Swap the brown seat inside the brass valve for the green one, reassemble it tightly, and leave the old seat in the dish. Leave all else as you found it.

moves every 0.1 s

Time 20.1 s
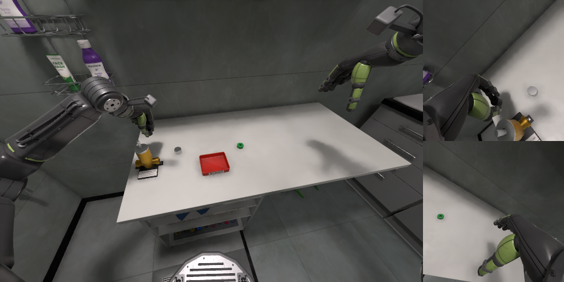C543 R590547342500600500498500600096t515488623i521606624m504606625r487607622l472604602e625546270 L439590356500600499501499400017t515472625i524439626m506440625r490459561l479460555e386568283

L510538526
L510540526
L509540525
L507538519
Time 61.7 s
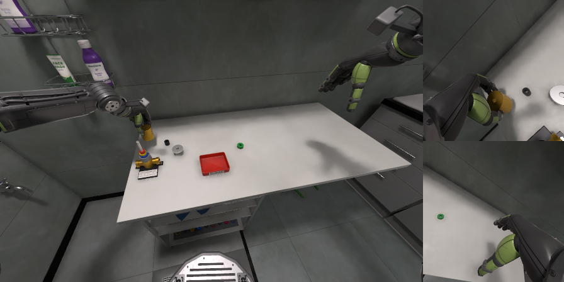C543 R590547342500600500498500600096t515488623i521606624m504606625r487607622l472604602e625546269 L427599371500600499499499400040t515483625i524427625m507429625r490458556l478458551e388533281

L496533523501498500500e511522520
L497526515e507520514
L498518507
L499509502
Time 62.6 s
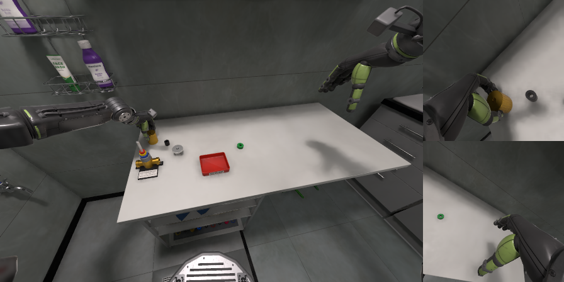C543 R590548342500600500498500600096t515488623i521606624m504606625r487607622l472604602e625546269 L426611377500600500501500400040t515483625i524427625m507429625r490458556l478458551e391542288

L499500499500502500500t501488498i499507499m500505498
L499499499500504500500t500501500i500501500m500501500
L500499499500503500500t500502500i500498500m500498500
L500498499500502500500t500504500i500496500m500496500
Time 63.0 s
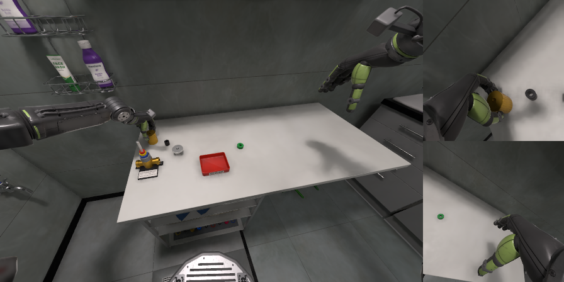C543 R590548342500600500498500600096t515488623i521606624m504606625r487607622l472604602e625546269 L426611377500600500497500400044t515486625i525426626m507427625r490458556l478458551e391542288

L500493499t500508500i500489500m500487500r500501502l500501501
L500487499t500512500i499486500m500484500r501503503l501502505
L500484499t500508500m500488500r500501506l500501504
L500483498t500503500i499495500m500495500r500501504l500501503
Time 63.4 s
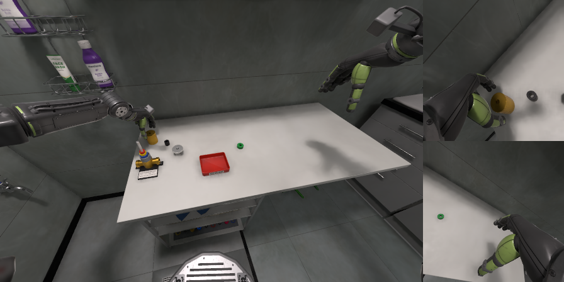C543 R590548342500600500498500600096t515488623i521606624m504606625r487607622l472604602e625546269 L426606377500600500496500400069t515496625i524412626m507412625r490460561l478460555e390541287

L500477493500499500500r500500503l500501504
L501471487t500499500r500500502l501501504
L504467478500499500500r500500502e492483485
L506467471500498500500r500500502e490482481
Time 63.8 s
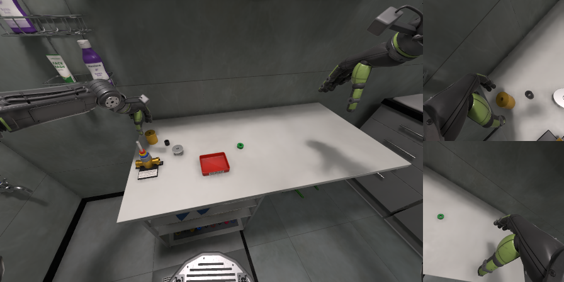C543 R590547342500600500498500600096t515488623i521606624m504606625r487607622l472604602e625546269 L427595372500600500497500400069t515495625i523411626m507411625r490460563l479461559e388535282

L506470466r500500502l500500501e488486479
L506472464500499500500r500500502
L506477462499499500500
L507482461499499500500
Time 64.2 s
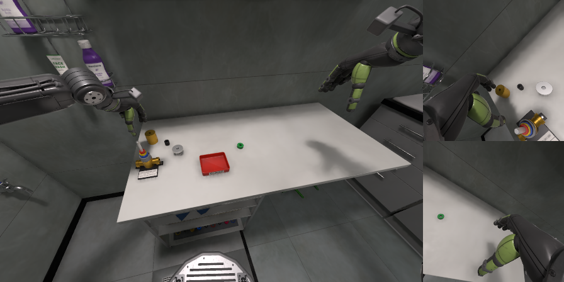C543 R590547342500600500498500600096t515488623i521606624m504606625r487607622l472604602e625546270 L430583355500600500500500400069t515495625i523411626m507411625r490460566l478461559e382531272

L507491461499499500500
L507498464500499500500e490500482
L505501473
L503502482499499500500
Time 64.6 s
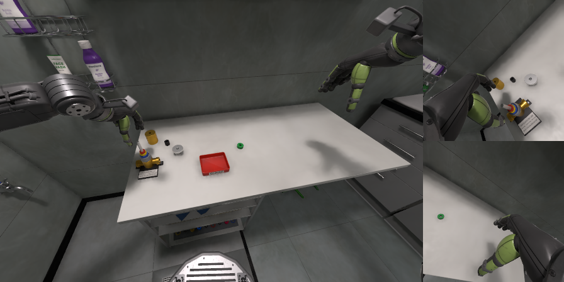C543 R590547342500600500498500600096t515488623i521606624m504606625r487607622l472604602e625546270 L433582341500600501501501400069t515495625i523411626m507411625r490460566l478461559e377531265

L502502491
L501500497
hold
hold
L500503498t500489500i500510500m500512500
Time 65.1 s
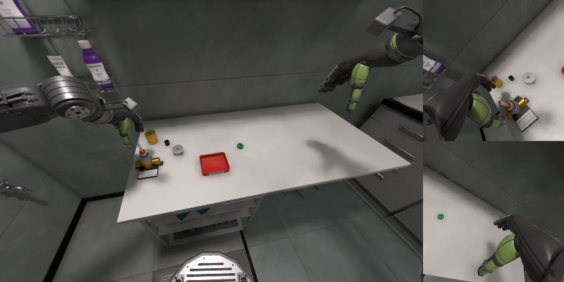C543 R590548342500600500498500600096t515488623i521606624m504606625r487607622l472604602e625546270 L433583340500600500502500400068t515495625i523411626m507412625r490460566l478461559e377532264

L500508498
L500513498t500490500i500510500m500512500
L500515498t500490500i500512500m500511500
L500513499t500491500i500507500m500505500
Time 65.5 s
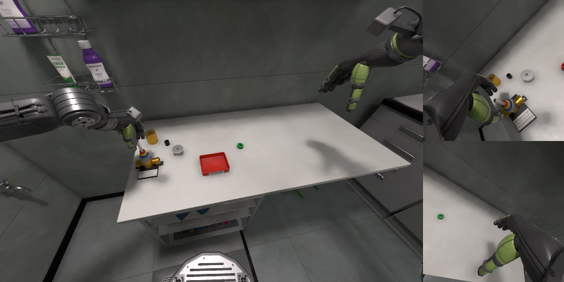C543 R590548342500600500498500600096t515488623i521606624m504606625r487607622l472604602e625546270 L434589340500600500502500400039t515481625i523427626m507428626r490460566l478461559e376534264

L500509499t500496500i500507500m500505500
Lt500496500
Lt501495499i500505499m500504499
Lt500498500i500501500m500501500
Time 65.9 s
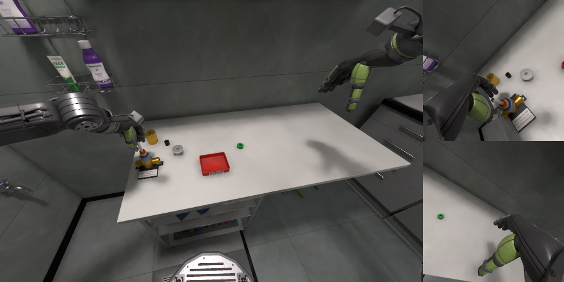C543 R590548342500600500498500600096t515488623i521606624m504606625r487607622l472604602e625546270 L434591340500600500502500400028t515475624i523432625m507432625r490460566l478461559e376534265

L499499499
Lt500496500i500505500m500505500
L500501499t500495500
L500502499t500494500i500507500m500506500
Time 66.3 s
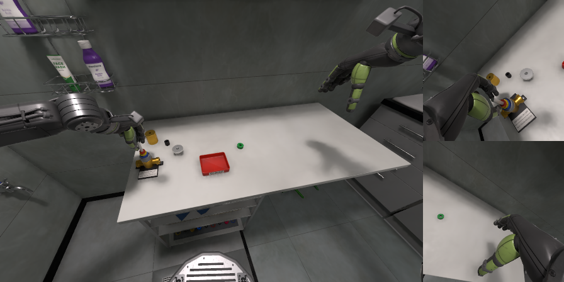C543 R590548342500600500498500600096t515488623i521606624m504606625r487607622l472604602e625546270 L433591340500600500502500400020t515471625i523437626m507436625r490460566l478461559e376535265

Lt500495500i500506500m500505500
Lt500495500i500506500m500505500
Lt500495500i500506500m500505500
Lt500495500i500506500m500505500
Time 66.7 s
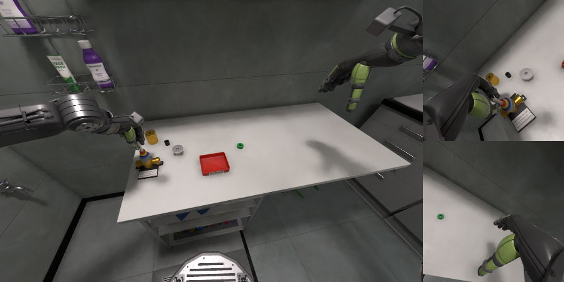C543 R590548342500600500498500600096t515488623i521606624m504606625r487607622l472604602e625546270 L433591340500600500502500400007t515465625i524444626m507442625r490460566l478461559e376535265

Lt500495500i500506500m500505500
Lt500495500i500505500m500506500
Lt500498499i500503499m500501499
Lt500493497i499504498m499502498r500500499l501500499
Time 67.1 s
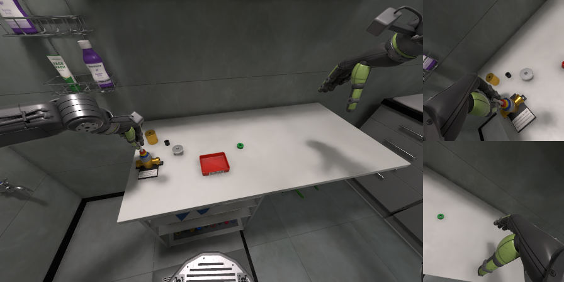C543 R590548342500600500498500600096t515488623i521606624m504606625r487607622l472604602e625546270 L433591340500600500502500400003t515465625i524448626m507446625r490460566l478461559e376535265

Lt501490496i498505497m499503497r500500497l501500497
Li499502499m500503499
Lt502488497i500502499m500503499r500500497l501500497
Lr500500497l501499497
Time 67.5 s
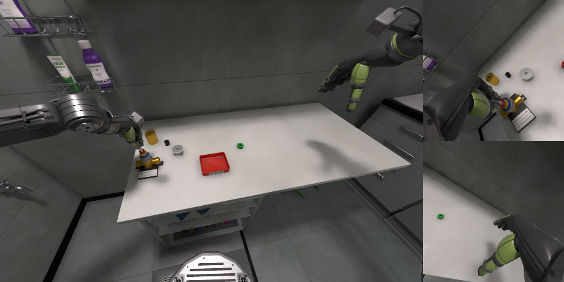C543 R590548342500600500498500600096t515488623i521606624m504606625r487607622l472604602e625546270 L433591340500600500502500400001t514464624i523450626m506446625r490460563l479461557e376535265

L500496499
L500493499r500500497l500500498
L500488499i499502499m500504499r500499497l500500498
L499484499
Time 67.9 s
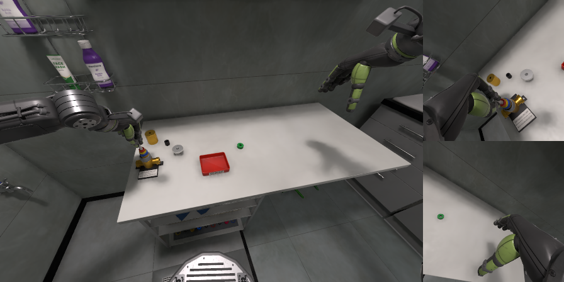C543 R590548342500600500498500600096t515488623i521606624m504606625r487607622l472604602e625546270 L434589339500600500502500400000t514463625i524450626m506446625r490460559l479461554e376534264

L499483499t503488496m500504498r500499498l500499498
L501487499t503487496i499503499m499505498
L506493497t503486495i499504498m499505497r499499498l500499499e503493501
L513497495l500499499e504492504
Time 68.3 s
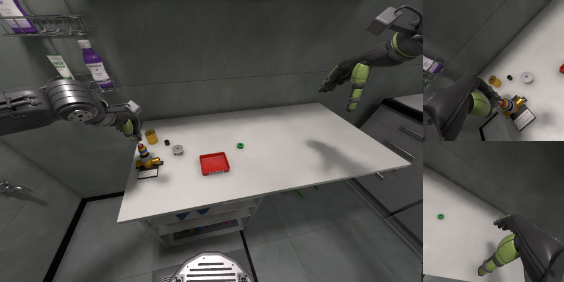C543 R590547342500600500498500600096t515488623i521606624m504606625r487607622l472604602e625546270 L435584339500600500502500400000t515463625i524450625m506447625r490459557l479459552e377532264

L523502491r500499499e507492510
L532508487r500498499e511491516
L536514485e515492521
L537519485e519493525
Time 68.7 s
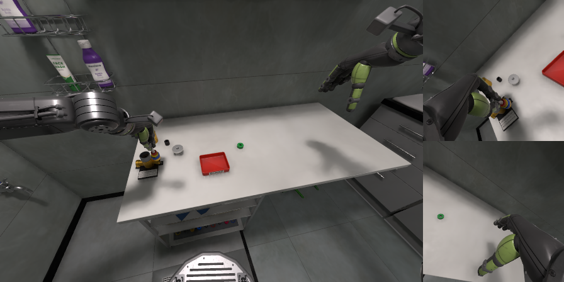C543 R590547342500600500498500600096t515488623i521606624m504606625r487607622l472604602e625546270 L449589334500600500502500400000t515463625i524451625m506447625r490457556l478459551e382528271

L537523485500501499500e522494527
L535524486e524498529
L530523487
L524520489
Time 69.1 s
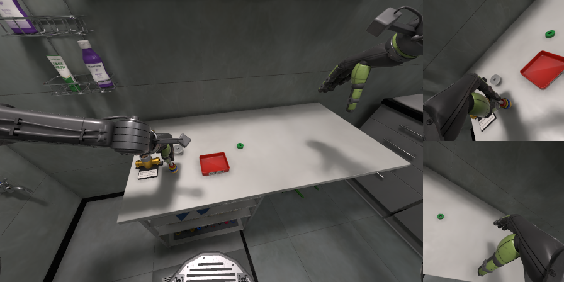C543 R590548342500600500498500600096t515488623i521606624m504606625r487607622l472604602e625546270 L464600328500600500501500400000t515463625i524451625m506447625r490457556l478459551e392528284

L515516493
L507512496
L502508497
L499503499
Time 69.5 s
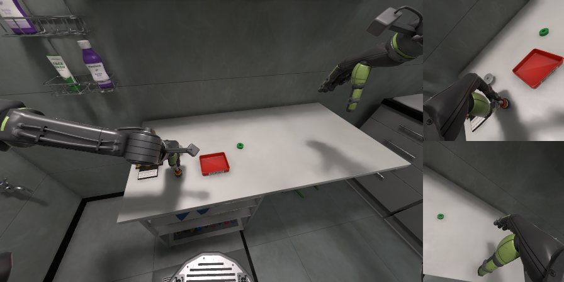C543 R590548342500600500498500600096t515488623i521606624m504606625r487607622l472604602e625546270 L467605327500600500501500400000t515463625i524451625m506447625r490457556l478459551e396530289

L499501499
hold
hold
hold
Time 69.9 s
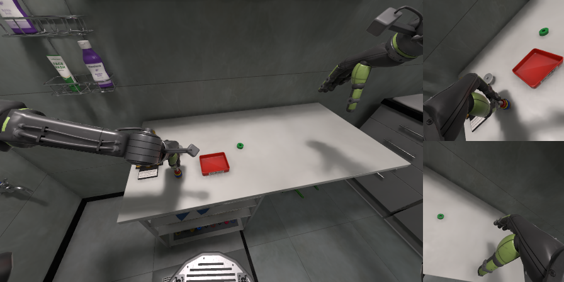C543 R590548342500600500498500600096t515488623i521606624m504606625r487607622l472604602e625546270 L467605327500600500501500400000t514463624i524451625m506447625r490457556l478459551e396530289

L499500499500502500500t502493498i499501499m500502499
L499499499500504500500t501500500i500499500m500501500
L499499499500503500500t500502500i500498501m500498500
L499498499500502500500t500503500i501492502m500495500
